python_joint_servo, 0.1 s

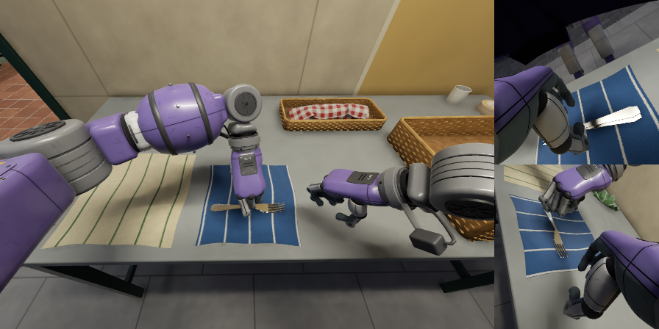R joints 107 81 -93 142 63 -47 22, 372 -175 87, 0 0 -100, 70 71 0, 17, tips 17 24 107, 17 70 108, 6 43 74, -10 40 66. L joints 103 19 -81 87 104 -98 -99, 421 10 60, 10 1 -99, 97 20 10, 17, tips 17 -25 107, 17 -70 108, 7 -44 74, -10 -40 66. Torso joints 385. Base. Head 0 49. Camera 179 0 461, 66 0 -75, 0 -100 0
right.servo_j([1.873, 1.415, -1.622, 2.475, 1.104, -0.824, 0.388])
right.gripper.move(0.017)
right.move_thumb(0.017, 0.024, 0.107)
right.move_index(0.017, 0.070, 0.108)
right.move_middle(0.006, 0.043, 0.074)
right.move_ring(-0.010, 0.040, 0.066)
left.servo_j([1.789, 0.333, -1.412, 1.527, 1.821, -1.706, -1.730])
left.gripper.move(0.017)
left.move_thumb(0.017, -0.025, 0.107)
left.move_index(0.017, -0.070, 0.108)
left.move_middle(0.007, -0.044, 0.074)
left.move_ring(-0.010, -0.040, 0.066)
torso.move(0.385)
base.move(0.000, 0.000, 0.000)
head.move(0.001, 0.850)

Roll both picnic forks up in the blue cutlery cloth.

right.move_thumb(0.017, 0.024, 0.106)
left.servo_j([1.767, 0.422, -1.376, 1.593, 1.840, -1.653, -1.603])
left.move_thumb(0.017, -0.024, 0.107)
left.move_index(0.017, -0.070, 0.107)
head.move(0.002, 0.849)
